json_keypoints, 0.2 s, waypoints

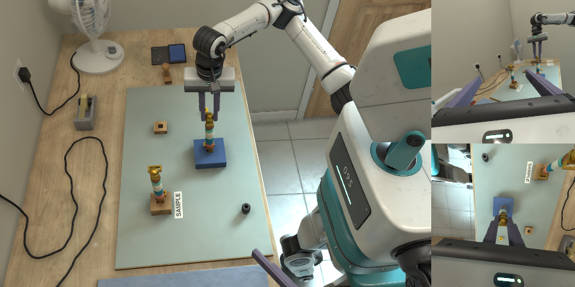R 421 -309 218, 0 0 -100, 100 -9 0, 23. L 424 175 293, 56 -83 -7, -83 -55 -6, 128. Base. Camera 488 386 1015, -7 -60 -80, -99 11 1
{"right": {"points": [421.4, -308.6, 338.5, 399.6, -307.0, 218.5, 442.9, -310.8, 218.5]}, "left": {"points": [357.2, 273.8, 300.9, 362.6, 133.5, 288.2, 485.5, 215.5, 296.9]}, "base": [0.0, 0.0, 0.000]}

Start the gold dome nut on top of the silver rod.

{"right": {"points": [421.5, -308.7, 333.4, 411.4, -308.1, 213.4, 431.3, -309.9, 213.4]}, "left": {"points": [357.2, 273.5, 301.0, 362.7, 133.2, 288.2, 485.5, 215.3, 297.0]}, "base": [-0.1, 0.0, 0.000]}
